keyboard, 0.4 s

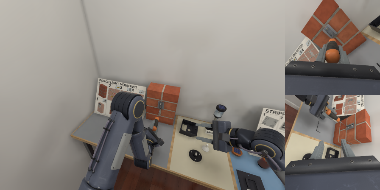R 258 462 346, -52 58 62, 5 -71 70, 48. L 75 583 489, 33 0 94, 59 78 -21, 29. Base. Camera 747, 0 59 81, 100 0 0

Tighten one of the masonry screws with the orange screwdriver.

L> a1 s3 k14 l40 x29
